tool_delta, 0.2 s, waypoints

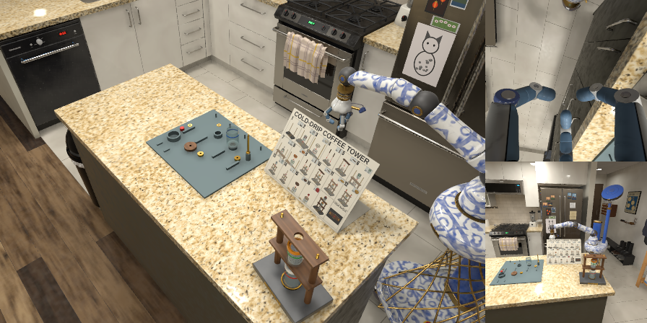R 423 1063 1379, 0 100 0, -87 0 -50, 35, tips 0 -26 133, 22 13 132, -22 13 132. Base. Camera 1163, 0 68 73, 100 0 0

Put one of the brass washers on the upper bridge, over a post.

R501500500500500499501t500500500i501501500m501500500 B500499502
